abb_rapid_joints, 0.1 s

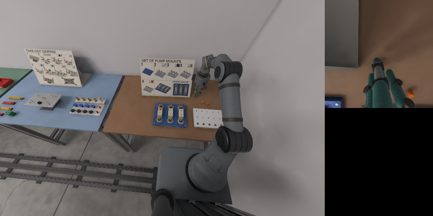R joints 41 -46 55 66 -19 69 -63, 651 -59 890, 0 0 -100, 76 -65 0, 27. Torso joints 765. Base. Head 5 56. Camera 10 175 1587, 56 5 -83, 9 -100 0
MoveAbsJ [40.5,-45.8,55.5,65.7,-19.1,69.0,-63.4], vmax, fine, tool0;
g_MoveTo 27.5;
Set_torso [764.6];
Set_base [0.0,0.0,0.0];
Set_head [4.9,56.0];

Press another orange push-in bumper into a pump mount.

MoveAbsJ [40.9,-46.2,56.8,66.0,-18.4,66.9,-62.5], vmax, fine, tool0;
